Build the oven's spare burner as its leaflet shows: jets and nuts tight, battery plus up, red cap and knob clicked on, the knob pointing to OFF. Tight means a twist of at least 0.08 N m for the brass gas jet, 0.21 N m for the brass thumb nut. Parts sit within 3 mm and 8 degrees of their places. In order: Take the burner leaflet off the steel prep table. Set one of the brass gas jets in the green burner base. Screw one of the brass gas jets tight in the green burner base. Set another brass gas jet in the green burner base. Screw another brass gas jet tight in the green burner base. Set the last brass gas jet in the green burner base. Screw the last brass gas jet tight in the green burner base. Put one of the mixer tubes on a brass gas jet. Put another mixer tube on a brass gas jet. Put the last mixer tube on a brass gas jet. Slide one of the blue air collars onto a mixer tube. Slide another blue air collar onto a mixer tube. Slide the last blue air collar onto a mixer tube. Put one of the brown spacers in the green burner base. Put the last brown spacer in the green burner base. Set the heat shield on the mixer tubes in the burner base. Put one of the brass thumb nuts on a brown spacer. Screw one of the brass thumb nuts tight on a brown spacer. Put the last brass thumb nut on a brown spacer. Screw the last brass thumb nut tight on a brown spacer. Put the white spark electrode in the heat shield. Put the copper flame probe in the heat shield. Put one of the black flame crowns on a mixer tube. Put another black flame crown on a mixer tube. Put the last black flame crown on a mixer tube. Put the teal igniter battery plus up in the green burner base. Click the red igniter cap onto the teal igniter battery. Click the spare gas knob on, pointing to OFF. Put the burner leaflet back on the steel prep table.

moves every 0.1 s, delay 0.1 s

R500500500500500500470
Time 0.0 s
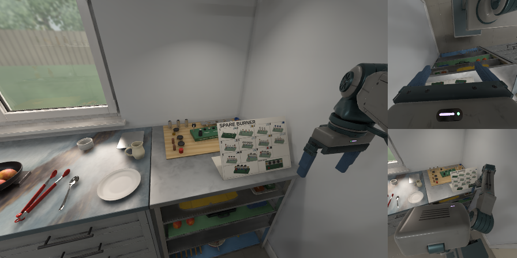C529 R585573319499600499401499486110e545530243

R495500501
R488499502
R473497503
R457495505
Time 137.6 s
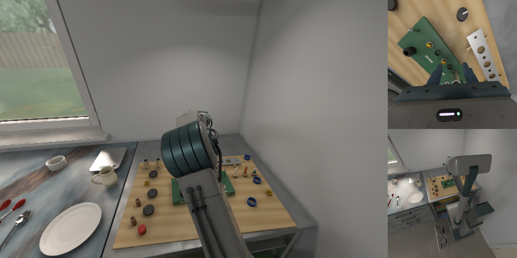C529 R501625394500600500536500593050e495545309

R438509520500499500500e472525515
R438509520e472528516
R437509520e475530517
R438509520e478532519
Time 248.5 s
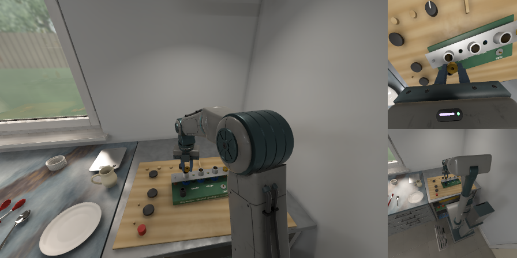C529 R489624375501600500600499501025e523534300

R474520502500473501500
R488521501500486501500
R496515500
R500507499
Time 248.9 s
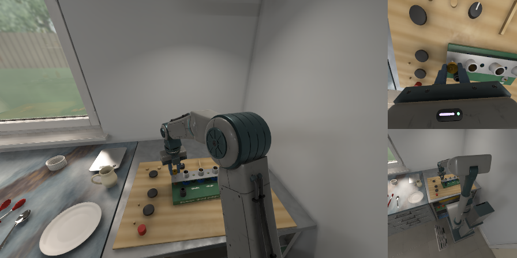C529 R477631376500600499591500541025e519537307

hold
hold
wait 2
R501501501
R501503502
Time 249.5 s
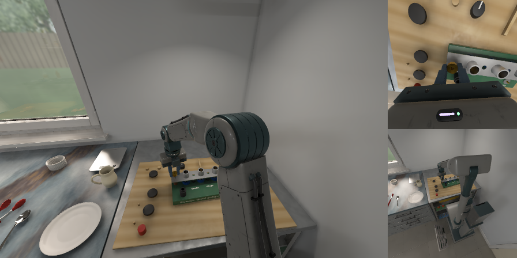C529 R477633376500600500591500541025e519538308

R501505502
R500505501
R500506500
R500506500501504499500
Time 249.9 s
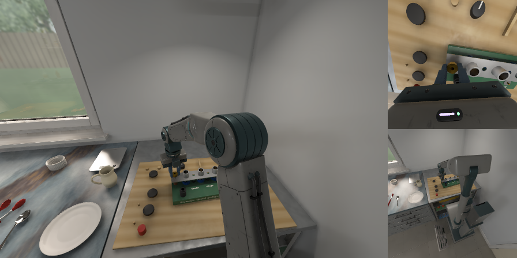C529 R477634376500600499591501541025e519538309

R500504500500525500500
R500502500500547500500
R500502500500561500500
R500502500500564500500
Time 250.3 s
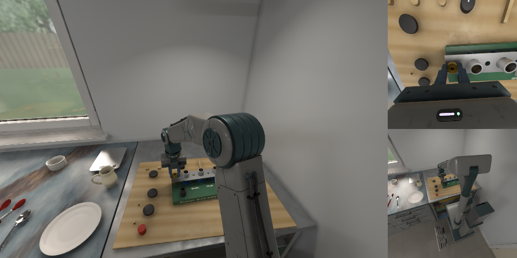C529 R477636377500600500599500511025e517538309

R500502500500564500500
R500502500500564500500e487500493
R500502500500564500500
R500502500500564500500
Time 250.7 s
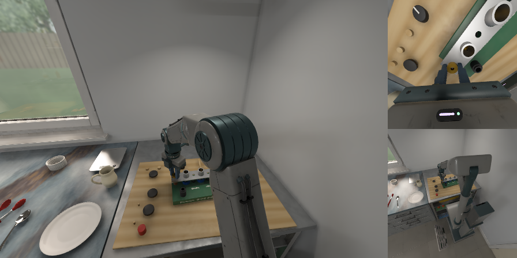C529 R477635376500600500571500430025e513538307

R500502500500564501500
R500502500500564501500
R500502500500564501500
R500502500500564500500
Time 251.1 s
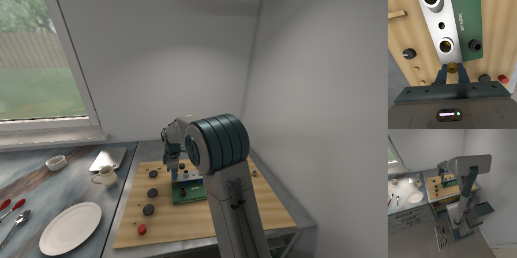C529 R477635376500600500480500402025e508538304

R501502500500564500500
R501502500500564500500e486501494
R501502500500565500500
R501502500500565500500
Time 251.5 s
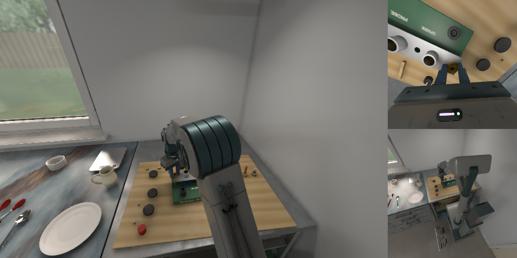C529 R477635376500600500417500444025e505538303

R501502500500564501500
R501502500500564500500
R501502500500564500500
R501502500500564500500e484504494
